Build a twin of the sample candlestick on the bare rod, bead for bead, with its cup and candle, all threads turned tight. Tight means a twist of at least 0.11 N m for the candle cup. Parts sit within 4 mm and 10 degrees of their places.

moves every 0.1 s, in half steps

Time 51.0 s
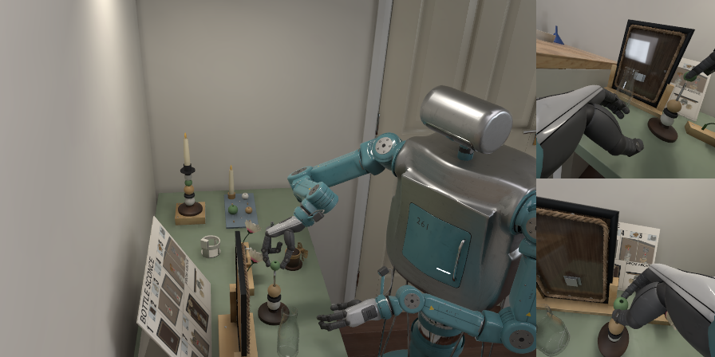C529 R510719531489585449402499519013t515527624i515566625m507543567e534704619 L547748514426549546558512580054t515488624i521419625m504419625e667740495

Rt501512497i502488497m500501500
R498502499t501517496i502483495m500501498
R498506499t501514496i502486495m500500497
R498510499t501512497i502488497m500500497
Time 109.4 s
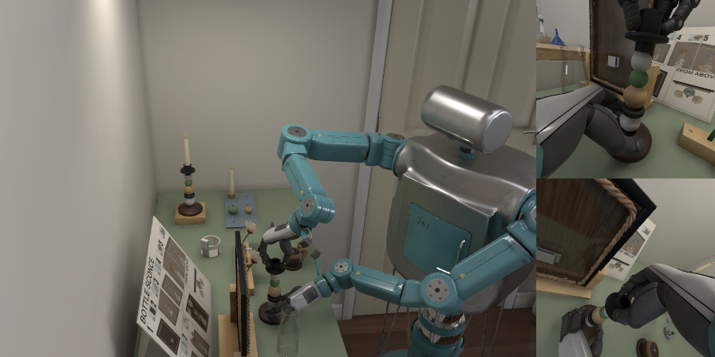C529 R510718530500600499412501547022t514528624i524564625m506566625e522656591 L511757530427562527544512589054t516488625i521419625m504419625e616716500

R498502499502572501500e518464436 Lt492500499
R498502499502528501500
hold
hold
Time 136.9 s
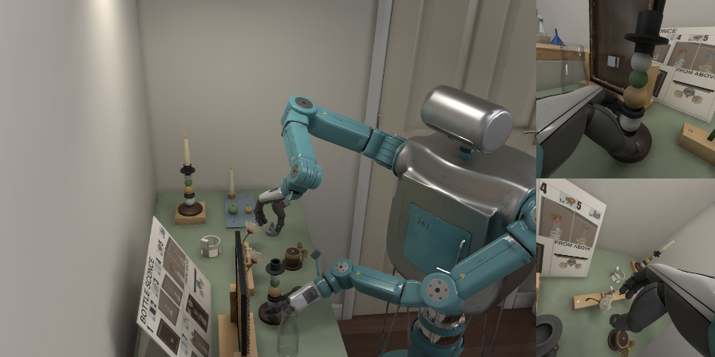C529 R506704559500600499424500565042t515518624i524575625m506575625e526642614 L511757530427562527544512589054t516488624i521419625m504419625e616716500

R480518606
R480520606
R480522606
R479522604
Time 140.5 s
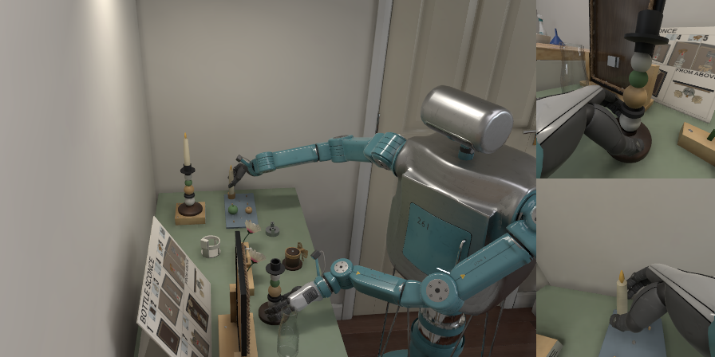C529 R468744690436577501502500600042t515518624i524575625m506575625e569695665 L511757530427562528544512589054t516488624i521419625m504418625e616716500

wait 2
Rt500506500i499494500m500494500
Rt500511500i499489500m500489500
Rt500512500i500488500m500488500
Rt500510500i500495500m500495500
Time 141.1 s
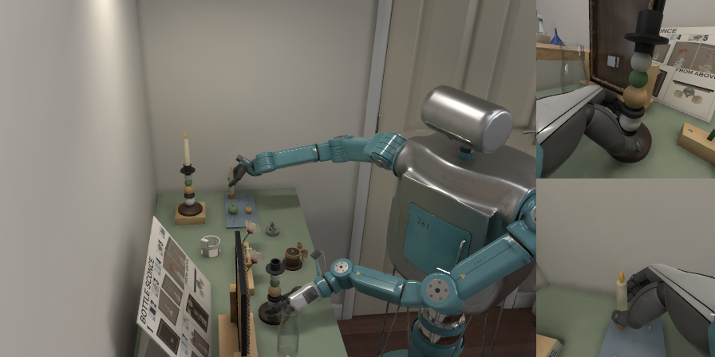C529 R468744690436577501502500600027t515525624i524567626m506567626e569694665 L511757530427562528544512589054t516488624i521419625m504418625e616716500

Rt500503500i500494500m500495500
Rt500502500m500496500 Lm498506500
Rt500503499i500497499m500497499
Rt502515495i499494497m500493496
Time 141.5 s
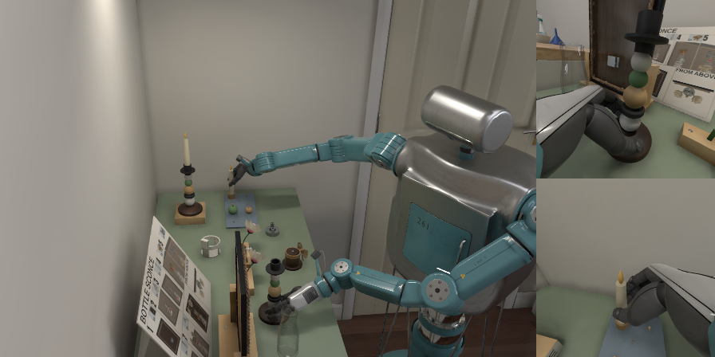C529 R468744690436577501502500600016t515530624i524561626m506562626e569694665 L511757530427562528544512589054t516488624i521419625m504418625e616716500

Rt503524491i498490496m499490495
Rt502521492i498491497
R498496499t502522492i498490497m499488495
R498488499t502521492
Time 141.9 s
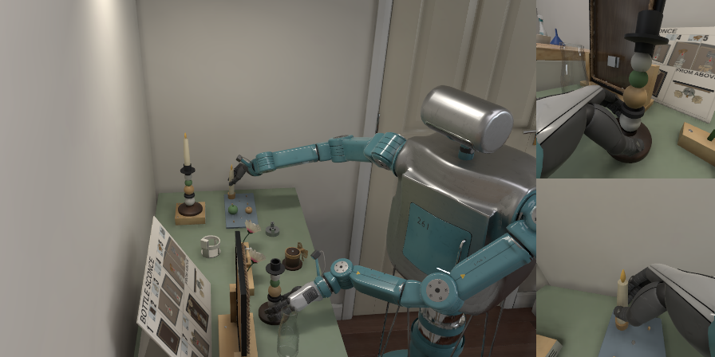C529 R468744690436577501502500600012t515533623i523560625m506562625e570694666 L511757530427562527544513589054t516488624i521419625m504419625e616716500

R499474491499496502500
R502456479499488502500t502520493i499491497m500490496e524498510
R510450459500474500500t502518493i499492497
R519454432500460500500t502517494i499493497m500491496
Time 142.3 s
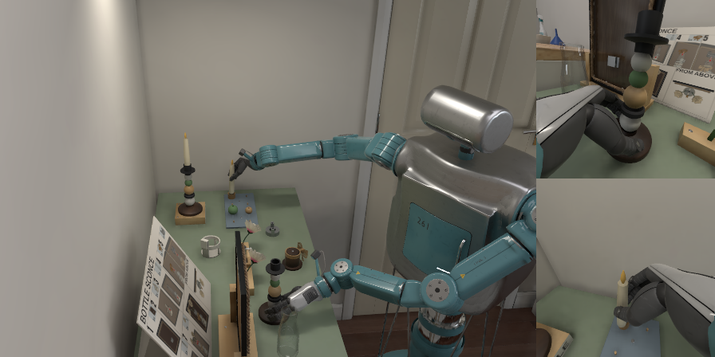C529 R469735685436576495492500600012t515533624i523559625m506562625e575694668 L511757530427562527544512589054t516488624i521419625m504419625e616716500

R523460417500452500500t502516495m500491497 Lt493498499
R526462411498448499500t502515495i499494498
R525464408498446499500
R523466408500446500500t501515495m500492496e536480513
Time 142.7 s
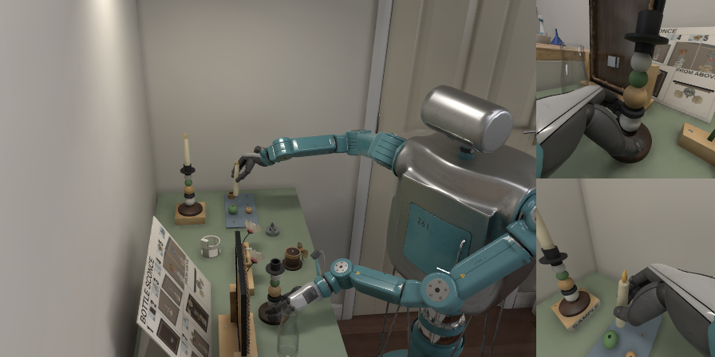C529 R475726666442577472456500590013t516533624i524560625m506562625e586690672 L511757530427562527544513589054t516488624i521419625m504419625e616716500

R523468406500446500500e526476511
R522468405498446499500e520474510
R522468405498448499500
R522470405500448500500
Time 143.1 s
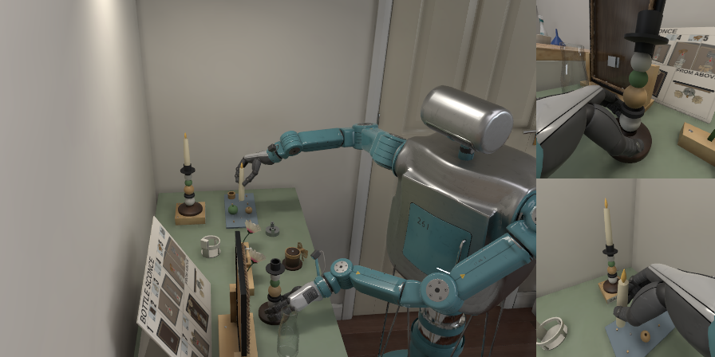C529 R481719645457577452425500566013t516533624i524560625m506562625e590685674 L511757530427562527544513589054t516488624i521419625m504419625e615717500

R520470404500446500500t501516494i499492497m499491496
R520470404498446499500e484466507
R521470402498446499500e475478503 Lt493497500
R521472402498448499500t501518494m500490496e466484499
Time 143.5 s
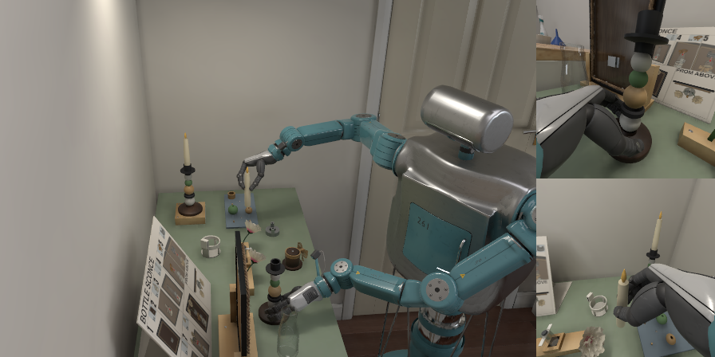C529 R487713626477577440407500536012t516533623i524559625m506562625e587677675 L511757530427562527544513589054t516488624i521419625m504419625e616716500

R519474402500448500500t501519494e457488495
R519474402500448500500t501519493i498492497e449494492 Lm498505499
R518474399498448499500
R518474399498448499500t500518494
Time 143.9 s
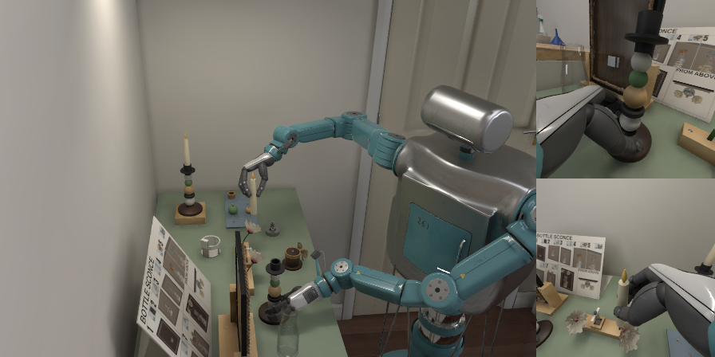C529 R493706602504577436400500493012t515533623i524560625m506562625e577675673 L511757530427562527544512589054t516488624i521419625m504418625e616716500

R519474400500454500500
R521476401500468500500t501517494i499492498
R522478399500482500500
R522480399500492500500t501516494i499493498m500491496e445484471
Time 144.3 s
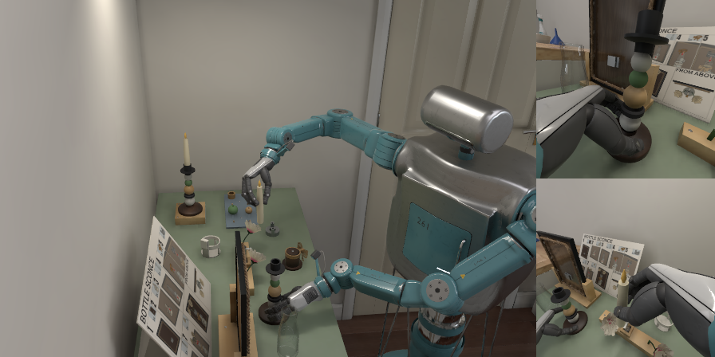C529 R499700580520577439405500468012t515533624i524560625m506562625e563671669 L511757530427562528544512589054t516488625i521419625m504418625e616716500

R523482397t501515495e444486468
R523482397e440482462
R522484399t501514496i499494498
R520486398 Lm499506500
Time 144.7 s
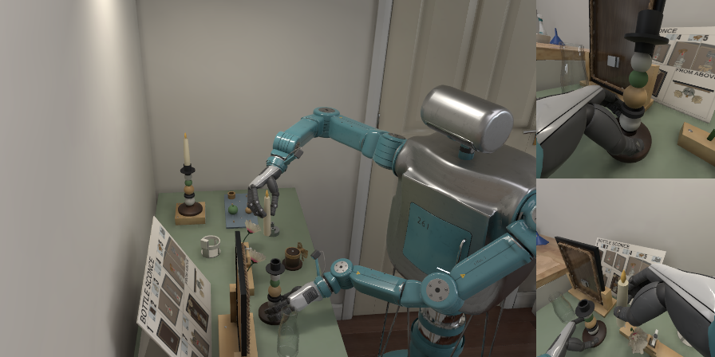C529 R504696558521577440406500467013t515533624i524559625m507562625e550667661 L511757530427562528544512589054t516488625i521419625m504418625e616716500

R519488395i499495498m499492497
R519492395
R516500407 Lm498506500
R512508429
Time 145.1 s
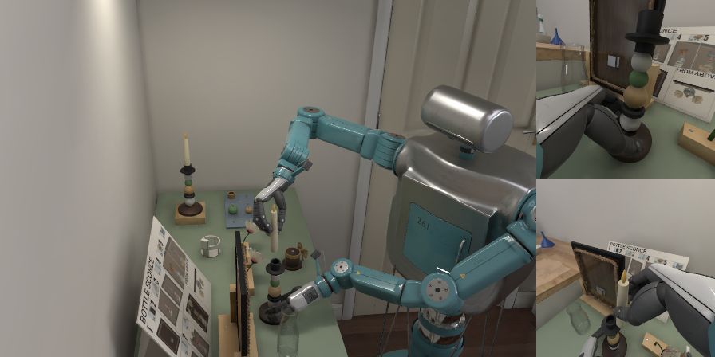C529 R509694536521577440406500467013t515533624i524560625m506562625e536662646 L511758530427562527544512589054t516488625i521419625m505419625e616716500

R507510455 Lt493498499
hold
R497502497
hold
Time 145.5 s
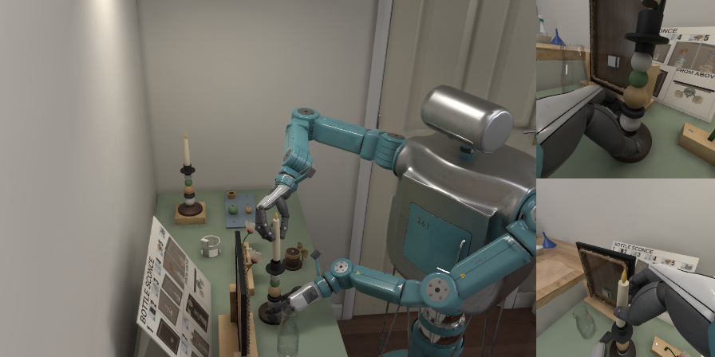C529 R510695531521577439405500467013t515533624i524560625m506562625e532661641 L511758530427562527544513589054t516488624i521419625m504419625e616716500

hold
hold
Re499486502 Lt493497500
hold
Re500482500
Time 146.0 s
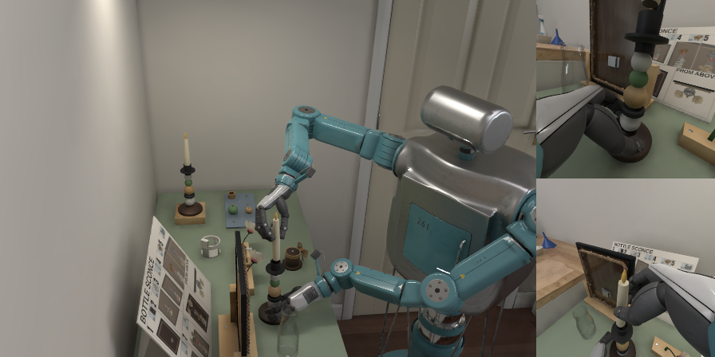C529 R510695531520577439405499468013t515533624i524560625m506562625e533660641 L511758530427562527544513589054t516488624i521419625m504419625e616717500

Lm497506499
hold
R496504500
hold
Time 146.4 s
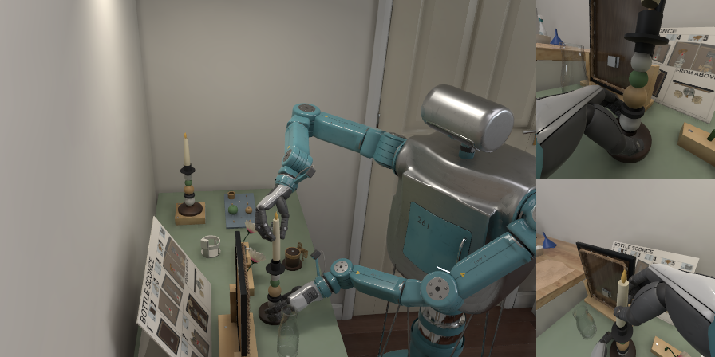C529 R510696531521577439405500467013t515533624i524560625m506562625e533658641 L511757530427562527544512589054t516488625i521419625m504419625e616716501

hold
hold
R498502499506500502500
R499504497509500504500
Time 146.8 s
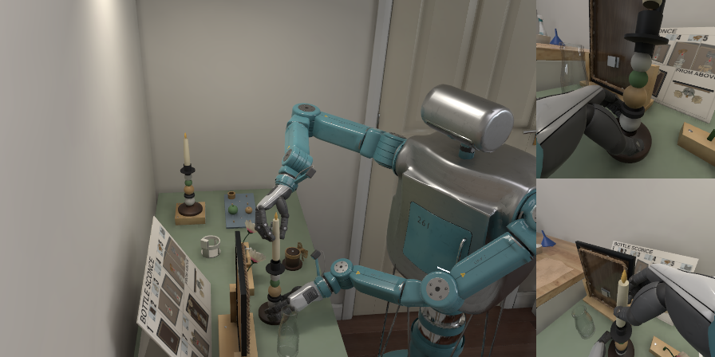C529 R510696531520578441405499467013t515533624i524560625m506562625e533658640 L511757530427562527544513589054t516488625i521419625m504419625e616716501

R499508497507500503500
R497510497
R498514499 Lt493497499m498505500
R497518501
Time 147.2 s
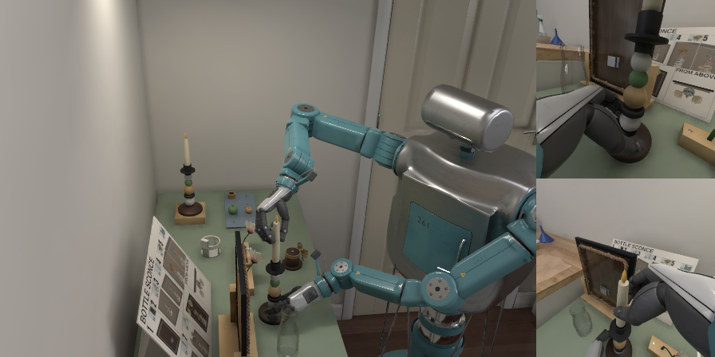C529 R510698531519580443405499467013t515533624i524560625m506562625e532657639 L511757530427562527544513589054t516488624i521419625m504419625e616716501

R497522501
R498524499
R498524499
R498522499e497500497
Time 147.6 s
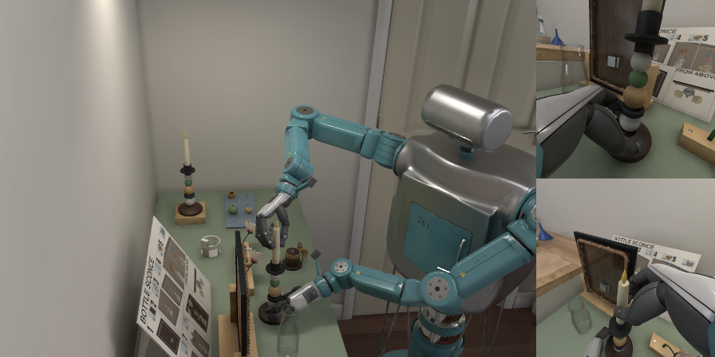C529 R510703531519580443405499467013t515533624i524560625m506562625e532659639 L511757530427562527544513589054t516488624i521419625m504418625e616716501

R496514498e499496497
R496506498
hold
hold
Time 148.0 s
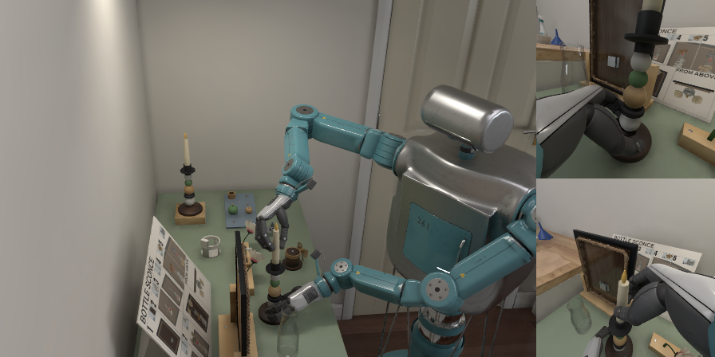C529 R510704531519580443405499467013t515533624i524560625m506562625e531659639 L511757530427562527544513589054t516488624i521419625m504418625e616716500

Rt500510497i499496499m500493497 L502514496t493500500i500497500m498503500
Rt500503499i500499500m500498499 L501504498t493507500i500492500m498496500
Rt500499500i500501500m500501500 L501496498t492515499i500487500m498488500
Rt500499500i500501500 L503488497t493518498i500488500m499485500
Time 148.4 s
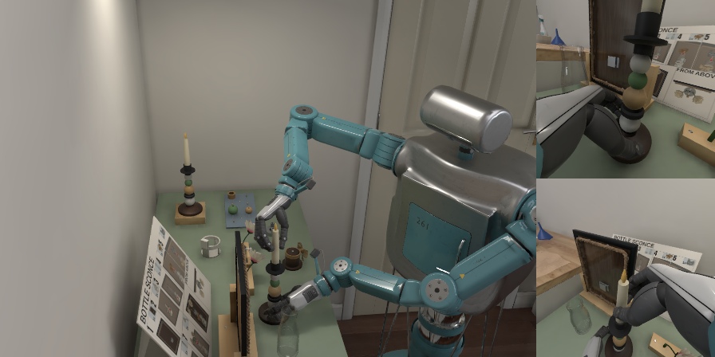C529 R510704531519580443405499467016t515531624i524561625m506563625e531659639 L511757530428564527543512589072t510497624i521409625m502411626e615716500

Rt500499500i500502500m500502500 L520478493t496516498m501489500
R499500502t500498500i500502500m500503500 L540472486t504505500m502495500
R495484513t500494500i500506500m500506500 L561478477t506499501e535522436
R483466525t500488500i500512500m500510500 L572482473t506496501e543522433
